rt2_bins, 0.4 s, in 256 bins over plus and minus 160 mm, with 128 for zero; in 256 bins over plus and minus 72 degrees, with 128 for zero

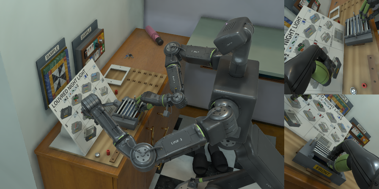R 446 -53 76, 56 -7 -83, 83 -2 56, 0, tips 15 40 124, 23 54 125, 6 54 125, -11 43 56, -22 42 50. L 573 176 144, 0 0 -100, -46 89 0, 0, tips 21 -44 80, 18 -46 124, 6 -44 74, -10 -40 66, -23 -39 60. Base. Camera 60 1225 1181, 22 -76 -61, -96 -29 2

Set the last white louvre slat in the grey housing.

0 129 127 125 132 128 130 255 128 128 128 128 128 128 128 128 128 128 128 128 128 128 128 128 128 128 128 128 128 255 128 128 128 128 128 128 128 128 128 128 128 128 128 128 128 128 128 128
